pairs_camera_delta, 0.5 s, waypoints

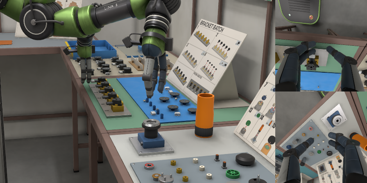R 40 -7 1163, -2 96 28, 32 -26 91, 38, tips 0 -28 145, 12 27 147, -12 27 147. L -213 -55 1849, -2 96 28, -25 -27 93, 28, tips 0 23 146, 12 -22 146, -12 -22 147. Base. Camera 1311, 2 -96 -28

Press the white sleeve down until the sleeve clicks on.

R: position x=-1 y=+0 z=-1 grip=+1 thumb thumb_x=+0 thumb_y=+0 thumb_z=+0 index index_x=+0 index_y=+0 index_z=+0 middle middle_x=+0 middle_y=+0 middle_z=+0 | L: position x=+17 y=+0 z=+4 rotation rx=+1.4 ry=+1.4 rz=-4.9 thumb thumb_x=+0 thumb_y=+0 thumb_z=+0 index index_x=+0 index_y=+1 index_z=+0 middle middle_x=+0 middle_y=+1 middle_z=+0 | base forward=+0 left=+0 turn_left=+0.0
